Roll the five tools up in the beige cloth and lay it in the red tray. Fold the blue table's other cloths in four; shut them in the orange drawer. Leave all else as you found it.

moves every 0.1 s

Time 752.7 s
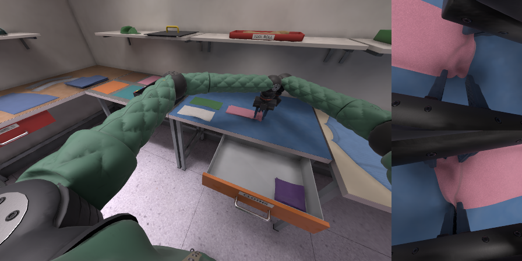C541 R608621438468595500413471541003e642562311 L599620419502600503591500457036e475554388

L499508499
L499507499
L499505499
L499503499
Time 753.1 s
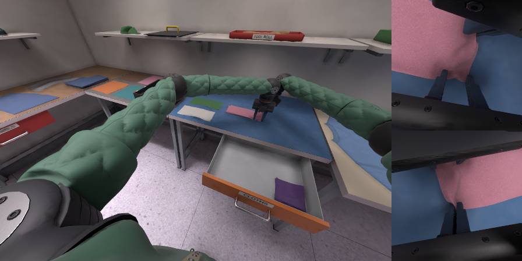C541 R608621438468595500413471541003e642562311 L599623419502600503591500457036e475556388

hold
hold
L499502499500500500493
L498502500500500500490
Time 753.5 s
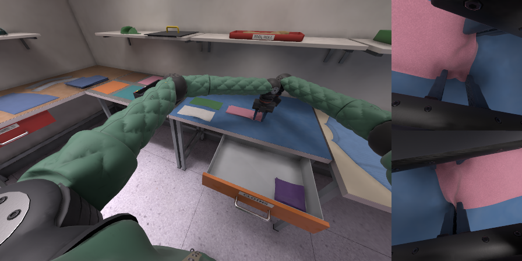C541 R609622438468595500413471541003e642562312 L599624419501600504590500457031e475556388

L497502500
L497502500499499500492
L497502500
L497502500500500500495
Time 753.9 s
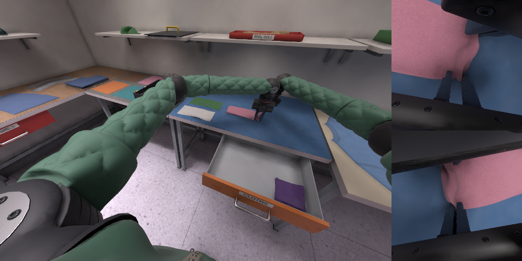C541 R609622438468595500413471541003e642562312 L598623419501600503591500458015e475556388

hold
L497502500500500500495
L496502501
L497502500500500500497
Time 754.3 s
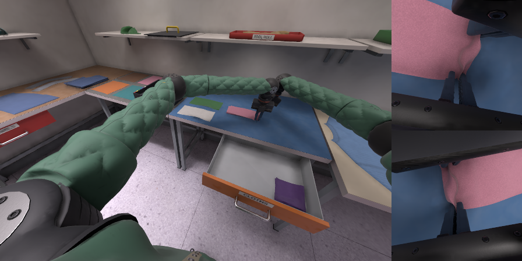C541 R608622438468595500413471541003e642562312 L598623420502600503591500458005e474556388

L496502500
L497502500
L497502500
L497502500500500500495
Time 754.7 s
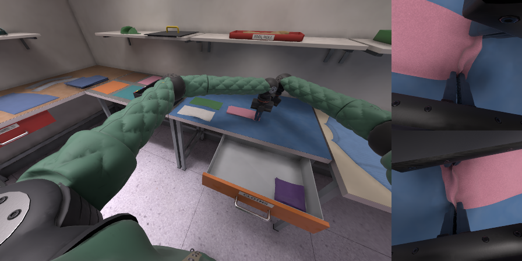C541 R608622438468595500413471541003e642562312 L597623420502600503591500458002e473556388

hold
L498502499
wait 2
R499495499499500499500 L498498499502500502500
R498491499498500498500 L498494499503500504500e512496497
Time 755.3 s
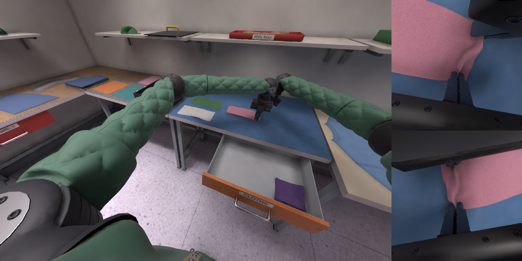C541 R609621438469595500413471541003e641561312 L597623420501600504591501458002e473556388

R497487499497499496500 L498488498505500505500e514490497
R497484499496499495500 L499482498507501506500
R496483499496500495500 L498483498507501506500
R497485499497500496500 L498484499506500505500
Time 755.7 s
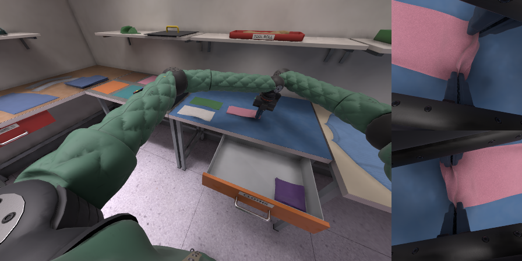C541 R607616438474596495412479542003e638557314 L596618420494599513590511458002e476549388

R499490499497500497500 L498488499504500504500
R499493499498500498500 L499492499503500503500
L500495499
hold
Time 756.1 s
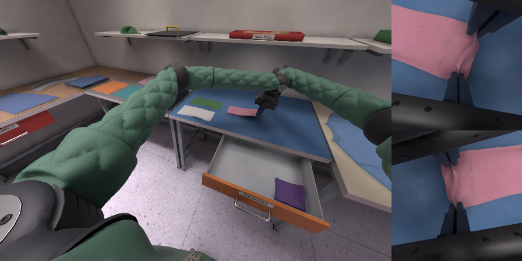C541 R607613438477597492411483542003e636555316 L596615420489598517589517459002e478546387

hold
hold
R494491499 L494492498
R488483498 L489484497501500500500
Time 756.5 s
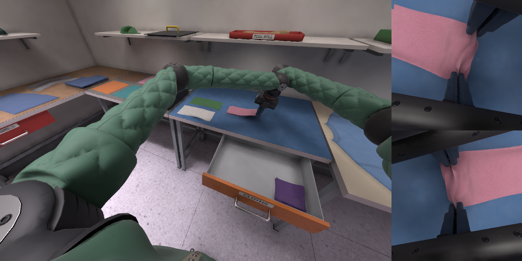C541 R606611438477597492411482542003e636554316 L595613419489598518589517459002e477545387

R482474496501500499500e490491509 L483475496502501499500e487490502
R479469495 L480471495502501499500
R477465495 L479467495502500499500
R478466495 L480469494501500499500
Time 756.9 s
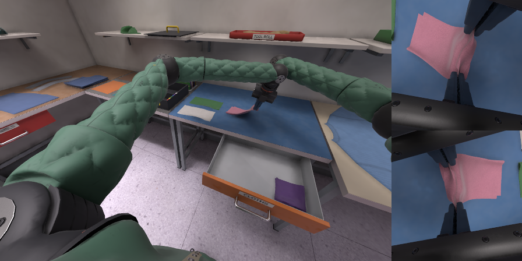C541 R598598437478597493411483542003e637548316 L587601418491597521589517459002e468538388

R481468493500500499500e490489507 L482468492500500498500
R483467490499500498500e491486505 L484468489499500498500
R485465486499500497500e493484504 L486466486499500497500
R487466484498500496500e493485502 L487467485499500497500
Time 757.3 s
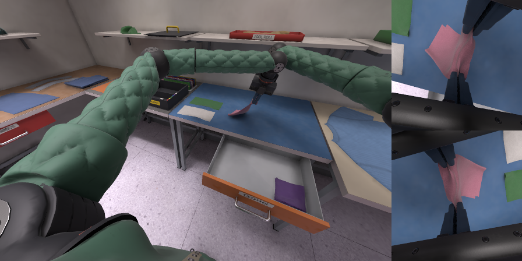C541 R591585432482598492410487542003e637540315 L581588413495598520590513458002e459533389

R488464484498500496500e493484502 L488466484498500497500
R488466484498500497500e492485504 L489467483498500497500
R489468482498500497500 L490469482498500496500
R492470480498500497500 L491471481498500497500e491494499
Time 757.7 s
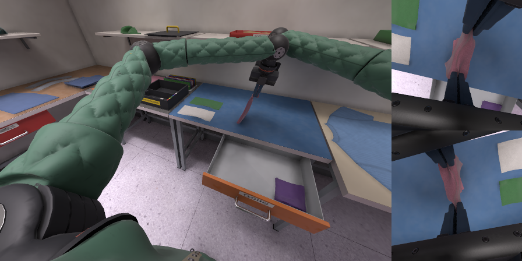C541 R586571425487599490410492542003e638531313 L576575406501598518590507458002e451527389

R495476476498500497500 L494477476498500498500e495494499
R498482471498500498500 L498482471498500498500e499498500
R501489466499500498500 L502490466499500498500e503500500
R504494464 L505495463499500498500
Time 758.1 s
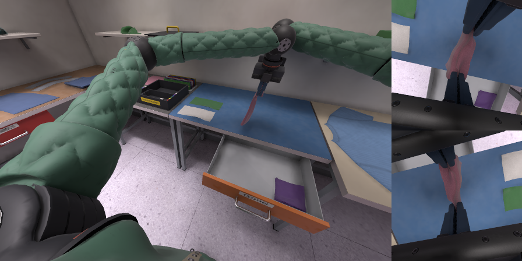C541 R586565413491599488410496542003e644527307 L576569394504599516591504458002e448524388

R506497462499500499500 L506497462
R506497461498500499500 L505496462499500499500
R506497461498500498500e519502481 L505496461499500499500
R505497462e518500481 L505497461499500499500
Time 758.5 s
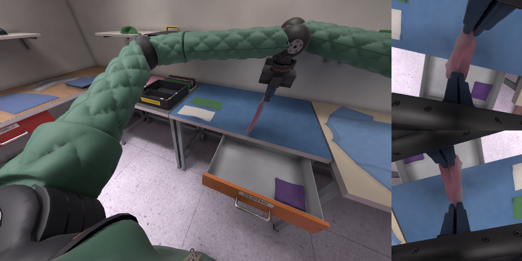C541 R588565398493599487410499543003e654526297 L578568378505599515591502458002e450523388

R505497462e518503481 L505498461499500499500
R506499461499500499500e518505480 L505498461499500499500
R506500461e518505479 L506499462499500499500
R506501462e518505478 L507500462
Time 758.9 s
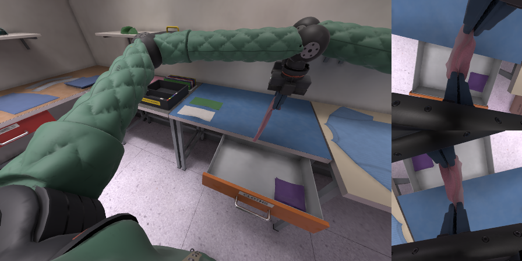C541 R591565382494599486410500543003e663526287 L581568363507599515591500458002e455522387

R507501463e518507477 L507501462
R507502462e517508477 L506501462
R507503463e517508476 L506502463
R506505465e515508478 L506504465
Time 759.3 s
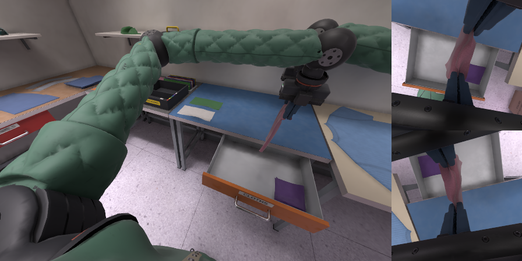C541 R594566367494599487410500543003e671527275 L584569348507599515591500458002e463520387

R506511470 L507511470
R507518476 L507518477
R507525484 L507526484e516515501
R507530489 L506530488e515517501
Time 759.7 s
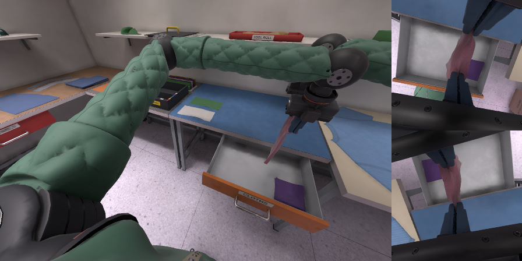C541 R597575358493599486410500543003e676532267 L587578339507599514591500458002e470522386

R506530491 L505531491e512519502
R505528492 L505528492
R504520495 L504520495
R502513496 L502513496
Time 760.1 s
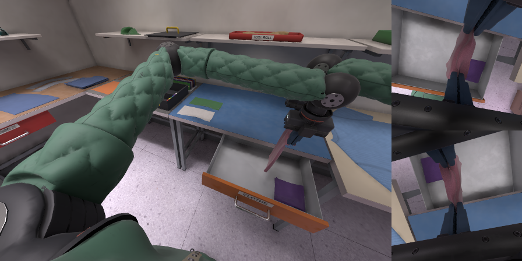C541 R600586356493599486410500543003e679538263 L590590336507599514591500458002e474528386

R500506497 L500506498
R499501499 L499501499
hold
hold
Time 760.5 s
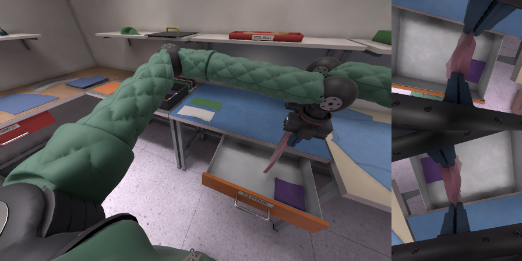C541 R600588355493599486410500543003e679539263 L590591336507599514591500458002e475529387

hold
hold
hold
hold
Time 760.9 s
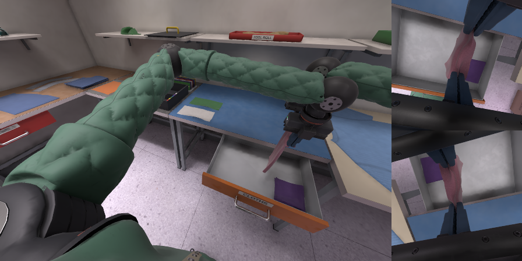C541 R600588355493599486410500543003e679539263 L590591336507599514591500458002e475529387

hold
hold
hold
hold
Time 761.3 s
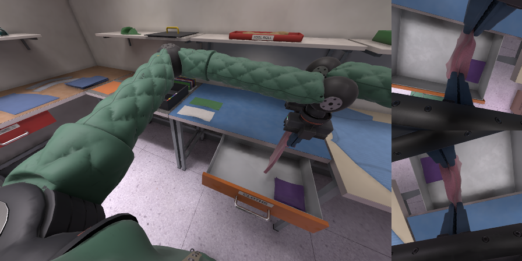C541 R600588355493599486410500543003e679539263 L590591336507599514591500458002e475529387

hold
hold
hold
hold
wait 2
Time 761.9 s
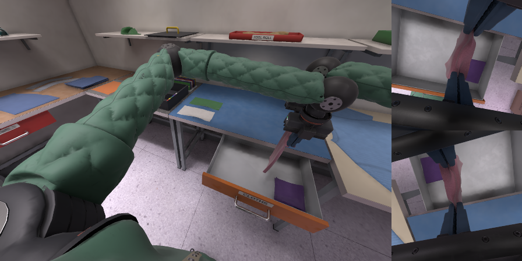C541 R600588355493599486410500543003e679539263 L590591336507599514591500458002e475529387

hold
hold
R499504500499500497500 L499505499499500497500
R499510500497500494500e494500513 L499512500497500494500
R498516501495500492500e490500520 L498518502496500492500
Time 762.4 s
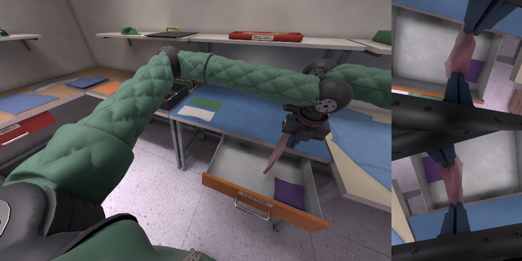C541 R600590355497599484410504543003e678538265 L590593336511599513591496458002e473533388

R497519503495500490500e490501521 L497521502495500490500
R495520504496500490500 L495521502495500490500
R491518504496500491500 L491520504496500491500
R487514506497500493500 L487516506497501494500
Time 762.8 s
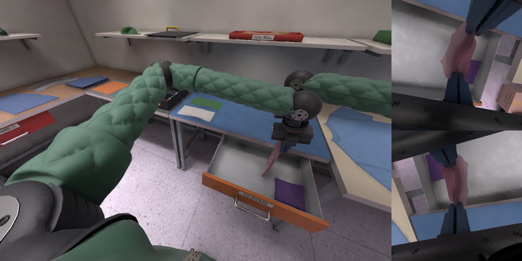C541 R598599357510597477411519542003e674538273 L588603338524597506589481459002e463544390

R483512508498499495500 L483513508497501495500
R480510510499500497500 L480511510498500496500e469514503
R478509511499500497500 L478510511498500497500
R478508511499500498500e482505527 L478508511499500498500
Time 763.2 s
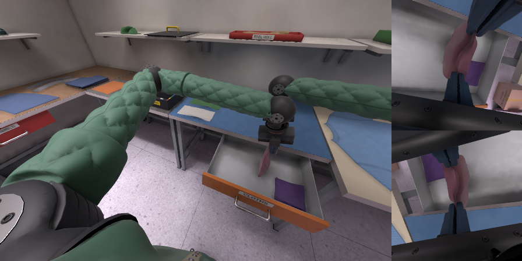C541 R591603361516595475412525541003e668539283 L581608342529596503588474459002e451549392

R478508511499500498500e481504527 L478508511499500498500
R478507511e481504525 L478507511
R477507512 L477507511
R477505512 L478506511
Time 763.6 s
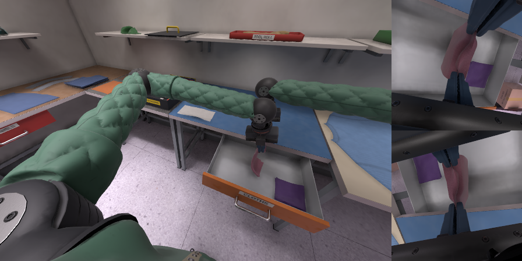C541 R582607366518595474413528541003e661540292 L572611347531595502587472459002e438552391

R477506512 L477506511
R478506511 L477507511
R477506511 L477507512
R477506512e480506521 L478506511e474503495
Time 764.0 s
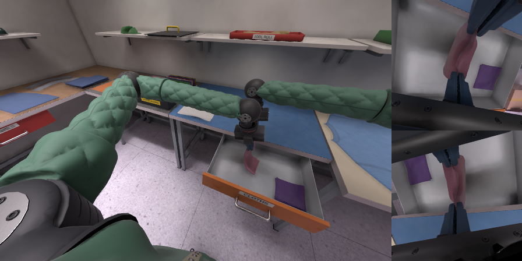C541 R572610371518595474413527541003e655542300 L563615352531595502587472459002e427555390

R477506512 L477506511
R478504511501500501500 L478505511501500501500
R478505510501500502500 L478505511501500502500
R478504510501500502500 L478504510501500502500
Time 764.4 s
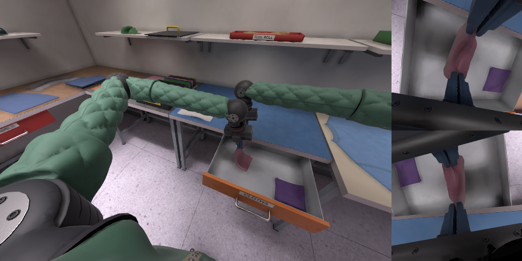C541 R563613376516595474413526541003e648545307 L553618357530595503587474459002e416555388

R478504511501500502500 L478504510501500502500
R478504511501500502500e481506516 L478504510501500502500
R478504510502500502500 L478504510501500502500e480500494
R480503509502500502500 L479504509501500502500
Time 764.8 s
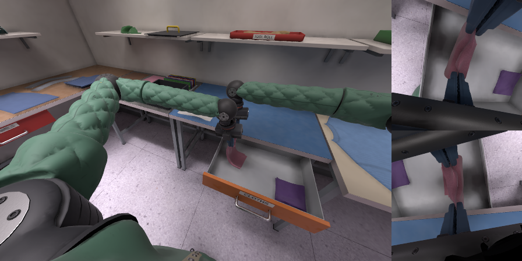C541 R553615381514596475412523541003e641546313 L544620362528596504588476459002e406555385

R482503508 L481503508501500502500
R487503506 L486503506
R491500504501500501500 L492501504500500501500
R495499502 L496500501
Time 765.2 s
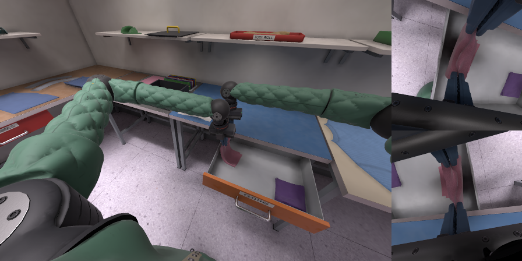C541 R547617384512596477412521541003e637548316 L538622365526596505588478459002e400556383

L499499499500500501500
L500498499
hold
hold
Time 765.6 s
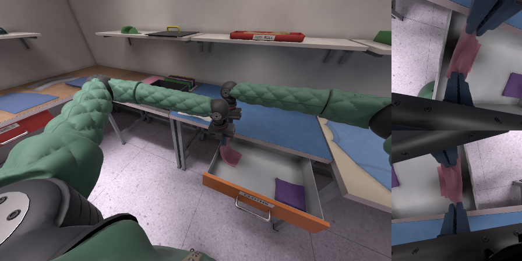C541 R547618385512597477411521542003e636548317 L537622365525597505589479459002e400555383

hold
R501498499 L501499498
R502498499 L502499498
hold
hold
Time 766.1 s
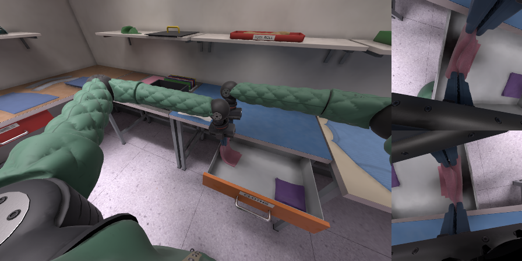C541 R547617385512597477412521542003e637548317 L537622365525597505589479459002e401555383

hold
R500502499502500501500 L499502499502500501500
R499506499504501503500 L498507500505501502500
R499511499507502504500 L497511500507502504500
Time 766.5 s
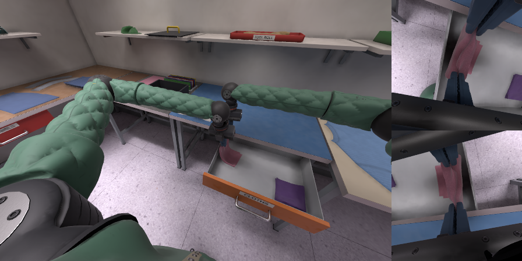C541 R547620385509598481411517543003e638549316 L537624366524597509589482457002e401556383

R498513499509502505500 L496513500508502505500
R500514499510502505500 L497514499509502505500
R502514497510502505500 L499514499510502505500e517502505
R505514495510502505500 L502513498510503505500e521501506
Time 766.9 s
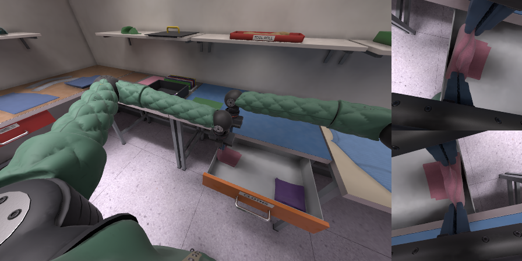C541 R547627384502600494412505547003e644555311 L536631366517596521588495453002e406557385

R508514495510503505500 L504512497510503505500
R509514494509503505500 L505513495510502505500
R510512494509502504500 L506511495509502505500
R511514492509502504500 L507512495508502504500
